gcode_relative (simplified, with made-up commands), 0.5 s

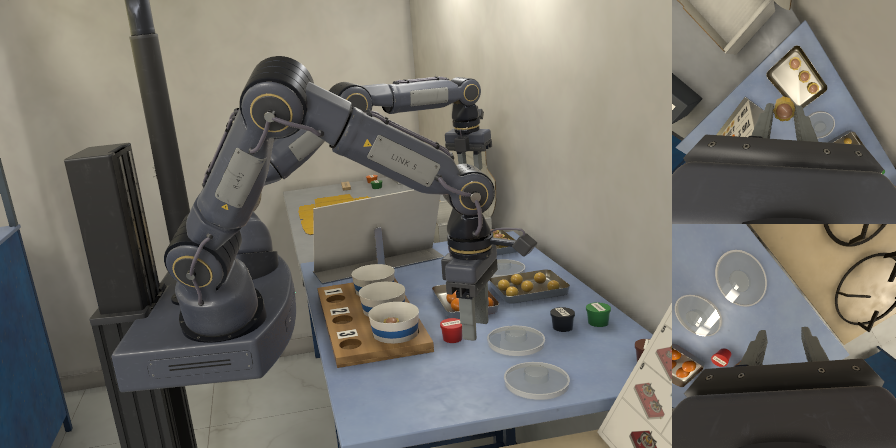R 502 -318 991, 1 0 -100, -50 -86 -1, 49. L 647 416 1052, 5 5 -100, 79 -61 0, 29. Base. Camera 329 -1271 1472, -3 96 -29, 99 0 -11

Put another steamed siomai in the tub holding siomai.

T1 G91 G1 X-0.3 Y-0.3 Z0.0
T2 G91 G1 X-46.4 Y-93.8 Z23.2 A0.1 B-0.3 C-3.7 S27.1
